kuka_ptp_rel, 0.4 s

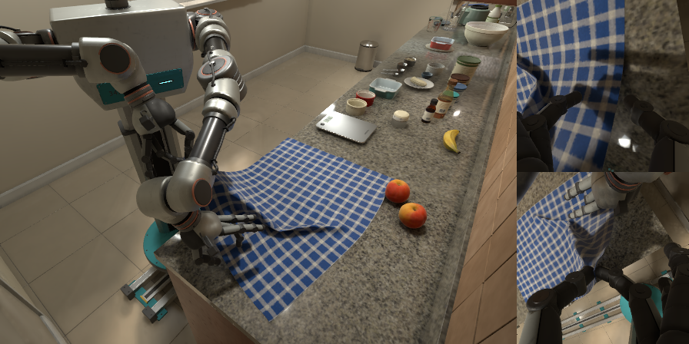R joints 110 26 -100 109 -97 65 6, 517 -11 1158, 40 25 -88, -8 -95 -31, 0, tips 0 -18 144, 23 77 145, 0 -3 145, -23 77 145. L joints 87 -13 -114 31 -97 87 -45, 680 16 972, 17 43 -89, 2 -90 -43, 50, tips 0 34 145, 23 -102 129, 0 -33 147, -23 -101 131. Torso joints 791. Base. Camera 1060 -111 1569, -66 38 -65, 50 87 0

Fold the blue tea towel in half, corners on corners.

L: PTP_REL {A1 -0.92, A2 1.73, A3 -0.48, A4 4.07, A5 -0.37, A6 -1.09, A7 3.38}
L: GRIP(50.4)
